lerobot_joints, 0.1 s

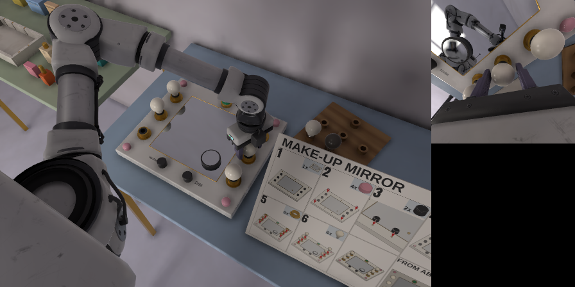R joints -47 106 107 122 85 68 -137, 644 -75 81, 1 1 -100, 90 -43 1, 54. Torso joints 668. Base. Camera 239 -264 787, 44 33 -83, 52 -85 -6
{"j1.pos": -46.8, "j2.pos": 106.0, "j3.pos": 106.6, "j4.pos": 122.1, "j5.pos": 85.5, "j6.pos": 67.8, "j7.pos": -136.5, "grip.pos": 49, "t1.pos": 667.8, "forward.pos": 0.0, "left.pos": 0.0, "turn_left.pos": 0.0}

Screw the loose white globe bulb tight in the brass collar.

{"j1.pos": -46.9, "j2.pos": 105.8, "j3.pos": 106.5, "j4.pos": 122.1, "j5.pos": 85.6, "j6.pos": 67.9, "j7.pos": -130.6, "grip.pos": 37, "t1.pos": 667.8, "forward.pos": 0.1, "left.pos": -0.1, "turn_left.pos": 0.0}
